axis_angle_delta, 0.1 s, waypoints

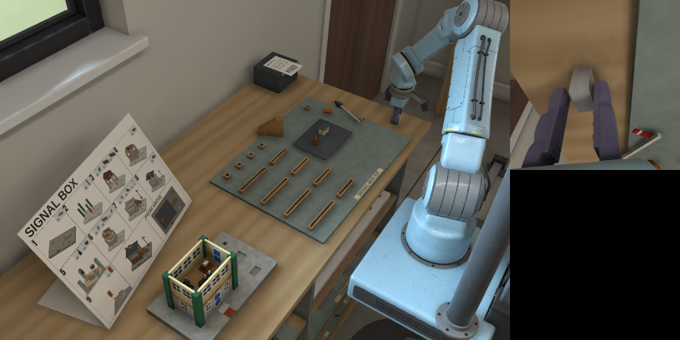R 354 -420 34, 0 0 -100, -8 100 0, 24. Base. Camera -74 943 1062, 43 -60 -68, -82 -58 0

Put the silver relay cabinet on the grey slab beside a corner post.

position: 0.0 -0.2 -0.4; rotation: -0.96 -0.24 0.13 0.1
base: 0.0 -0.1 0.0
